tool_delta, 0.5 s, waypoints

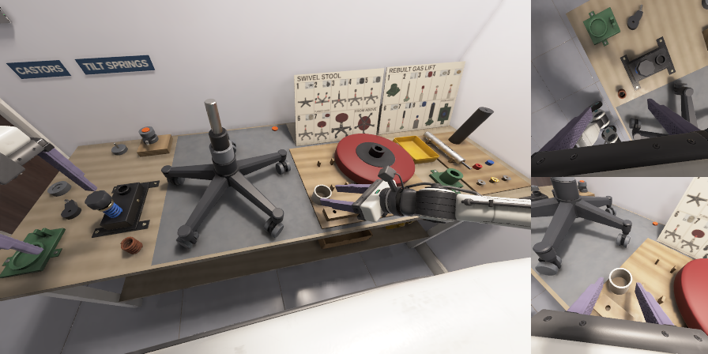R 222 489 331, -48 68 55, 75 0 66, 73. L -411 322 173, 0 100 0, 11 0 99, 128. Base. Head -12 50. Camera 560, 0 77 64, 100 0 0

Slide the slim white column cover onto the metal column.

R501501555500500500460 L499501500500499500500 B500500500 E501500
